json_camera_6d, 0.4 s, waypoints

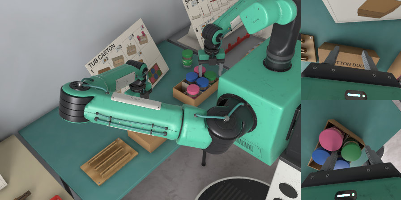R 276 -123 1476, 7 74 67, 100 -6 -4, 79. L -41 38 1355, 7 73 68, 70 -52 48, 64. Base. Camera 1028, -7 -73 -68
{"right": {"position": [0.276, -0.123, 1.476], "rotation": [-0.009, -0.673, 0.739, 0.998, -0.057, -0.040], "gripper": 0.079}, "left": {"position": [-0.041, 0.038, 1.355], "rotation": [-0.708, -0.443, 0.550, 0.702, -0.523, 0.484], "gripper": 0.064}, "base": [0.000, 0.000, 0.000]}

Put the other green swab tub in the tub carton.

{"right": {"position": [0.244, -0.191, 1.499], "rotation": [0.045, -0.674, 0.737, 0.997, -0.020, -0.079], "gripper": 0.078}, "left": {"position": [-0.041, 0.038, 1.354], "rotation": [-0.708, -0.443, 0.550, 0.702, -0.523, 0.484], "gripper": 0.064}, "base": [0.000, 0.000, 0.000]}
